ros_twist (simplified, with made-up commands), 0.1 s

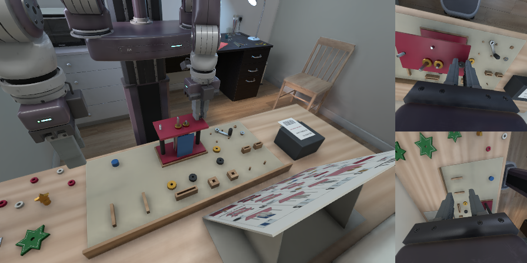R 511 -273 235, 0 0 -100, -100 -2 0, 37. L 390 54 154, 0 0 -100, 2 100 0, 16. Base. Camera 815 -184 497, -67 37 -65, 44 90 5

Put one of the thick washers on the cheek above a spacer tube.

right_twist: {linear: {x: 0.000, y: 0.000, z: 0.000}, angular: {x: 0.00, y: 0.00, z: 0.00}}
right_gripper: {position: 0.037}
left_twist: {linear: {x: 0.002, y: 0.000, z: -0.029}, angular: {x: 0.00, y: 0.00, z: 0.00}}
left_gripper: {position: 0.000}
cmd_vel: {linear: {x: 0.000, y: 0.000}, angular: {z: 0.00}}
